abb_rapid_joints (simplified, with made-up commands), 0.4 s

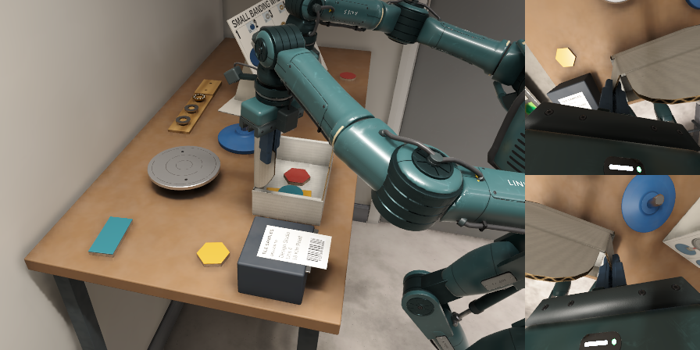R joints 101 20 -82 66 -87 100 14, 569 -112 160, 8 4 -100, 54 -84 1, 2. L joints 101 22 -81 68 -87 101 14, 566 120 159, 8 -4 -100, -53 -85 0, 3. Torso joints 303. Base. Camera 421 780 609, 19 -79 -59, -97 -24 1
T_ROB_R: MoveAbsJ [101.3,20.4,-82.1,66.0,-86.6,100.3,13.8], v10, fine, tool0;
T_ROB_R: g_MoveTo 2.5;
T_ROB_L: MoveAbsJ [100.7,22.1,-81.4,67.7,-86.9,100.6,14.4], v10, fine, tool0;
T_ROB_L: g_MoveTo 2.5;
Set_torso [302.5];
Set_base [0.0,0.0,0.0];

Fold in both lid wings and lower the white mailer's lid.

T_ROB_R: MoveAbsJ [101.8,19.2,-82.8,66.9,-87.0,100.5,33.3], v30, fine, tool0;
T_ROB_R: g_MoveTo 4.5;
T_ROB_L: MoveAbsJ [101.2,21.0,-82.1,69.0,-87.4,100.8,33.6], v30, fine, tool0;
T_ROB_L: g_MoveTo 4.5;
